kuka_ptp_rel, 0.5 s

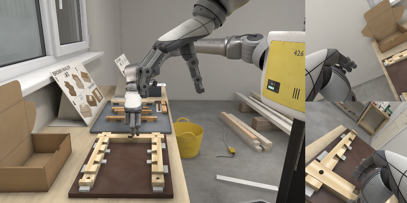R joints 73 64 -80 108 101 -40 -25, 627 -170 69, 2 0 -100, 24 97 1, 47, tips 13 19 134, 26 82 135, 7 82 135, -11 43 71. L joints 94 72 -66 106 -100 80 -123, 603 203 330, 0 0 -100, -100 0 0, 104, tips 9 10 133, 25 -112 135, 6 -113 135, -11 -113 131. Torso joints 609. Base. Camera 743 645 448, -21 -93 -31, -98 22 1

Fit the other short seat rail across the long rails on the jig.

R: PTP_REL {A1 -1.07, A2 8.57, A3 -1.92, A4 7.65, A5 -17.60, A6 4.11, A7 27.95}
R: GRIP(55.6)
R: SET_thumb({thumb_x -0.8, thumb_y -3.5, thumb_z 0.1})
R: SET_index({index_x 0.0, index_y 5.2, index_z 0.0})
R: SET_middle({middle_x 0.0, middle_y 5.2, middle_z 0.0})
L: PTP_REL {A1 -0.15, A2 0.00, A3 -0.04, A4 -0.02, A5 -0.09, A6 -0.14, A7 -0.02}
SET_torso({t1 1.0})
